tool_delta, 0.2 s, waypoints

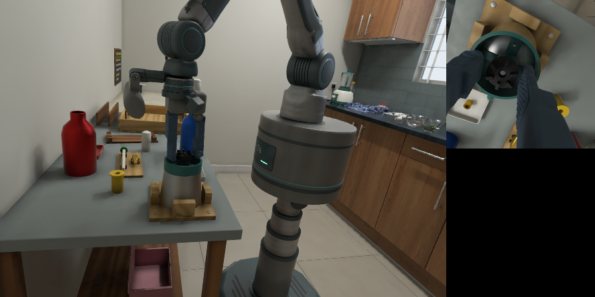R -88 217 587, 1 100 0, -92 1 -39, 45. Base. Camera 1171, 4 31 95, 99 -12 0

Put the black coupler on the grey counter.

R491497499500500555500 B500500500
